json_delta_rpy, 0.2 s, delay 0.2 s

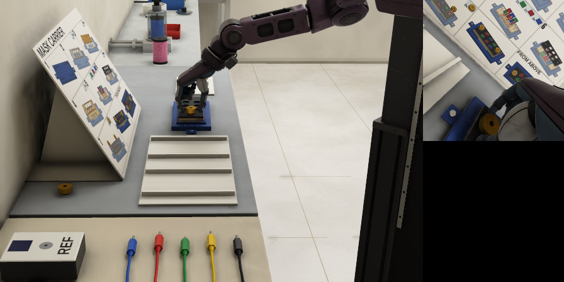R 97 -527 47, 0 0 -100, 71 -71 0, 18, tips 12 18 105, 15 61 106, 5 37 61, -8 35 55, -18 33 50. Base. Camera 1046 426 522, -67 -63 -38, -69 73 1

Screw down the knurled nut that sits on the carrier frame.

{"arm": {"grip": 0.03, "thumb": {"thumb_x": 3.9, "thumb_y": 6.2, "thumb_z": -0.3}, "index": {"index_x": -3.2, "index_y": -5.4, "index_z": -1.4}}}
